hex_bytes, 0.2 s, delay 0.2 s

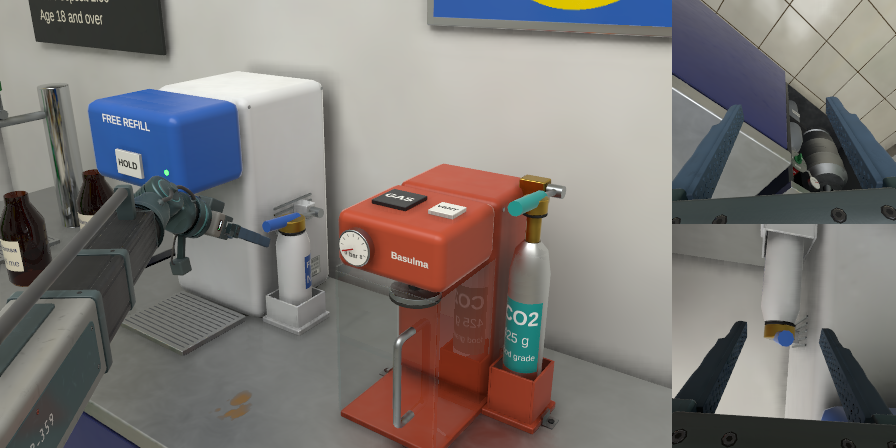R -174 478 1156, 45 53 72, -85 0 53, 71. L -707 590 1055, 0 100 0, -99 0 -11, 80. Camera 712, -1 37 93, 100 3 0

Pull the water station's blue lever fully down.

8447DF7717F38027F100C800800800800800800000
